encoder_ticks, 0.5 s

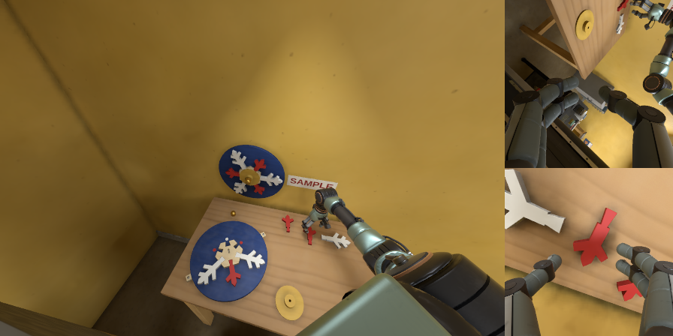R joints 8 39 67 39 -80 -94, 424 -532 908, 0 0 -100, 19 98 0, 69, tips 0 -43 146, 12 42 147, -12 43 147. L joints -49 -1 141 -123 94 -69, 155 35 1089, -4 -85 -53, 34 -51 79, 25, tips 0 21 145, 12 -20 147, -12 -20 147. Torso joints 917. Base. Head -26 39. Camera 128 -39 1690, 70 -34 -63, -44 -90 0
2134,2488,2811,2494,1140,983,69,0,-43,146,12,42,147,-12,43,147,1492,2032,3647,652,3121,1259,25,0,21,145,12,-20,147,-12,-20,147,917,0,0,2048,1754,2492

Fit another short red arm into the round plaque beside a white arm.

2189,2431,2662,2443,1225,918,62,0,-39,146,12,39,147,-12,40,147,1492,2030,3647,651,3121,1259,25,0,21,146,12,-21,147,-12,-21,147,917,0,0,2048,1756,2492
